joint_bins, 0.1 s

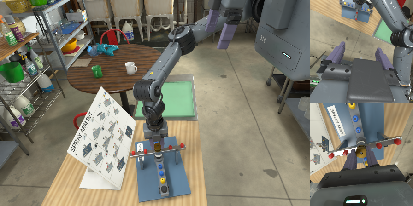R joints 71 -3 -94 53 -76 -13 57, 517 27 1001, 1 0 -100, -100 4 -1, 31. L joints 150 25 -97 127 -62 43 -155, 306 25 1454, 15 -13 -98, 1 -99 13, 94. Torso joints 625. Base. Camera 538 587 1687, -4 -78 -63, -99 12 -8

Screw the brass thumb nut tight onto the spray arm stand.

127 128 130 127 127 127 168 1 128 128 128 128 128 128 128 255 128 128 128 128
